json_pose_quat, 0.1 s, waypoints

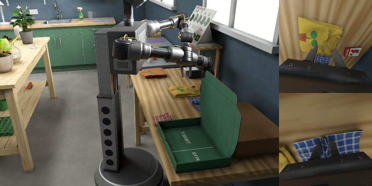R 567 53 833, 0 0 -100, 42 -91 0, 27. L 421 265 951, 10 -11 -99, 94 34 6, 50. Base. Camera 459 -1657 1658, -19 89 -41, 98 20 -2
{"right": {"position": [0.567, 0.053, 0.833], "rotation": [0.000, -0.976, -0.216, -0.002], "gripper": 0.027}, "left": {"position": [0.421, 0.265, 0.951], "rotation": [0.072, 0.573, 0.816, -0.016], "gripper": 0.050}, "base": [0.000, 0.000, 0.000]}

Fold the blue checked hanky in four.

{"right": {"position": [0.567, 0.053, 0.830], "rotation": [-0.001, -0.976, -0.216, 0.001], "gripper": 0.026}, "left": {"position": [0.421, 0.264, 0.951], "rotation": [0.072, 0.578, 0.813, -0.016]}}
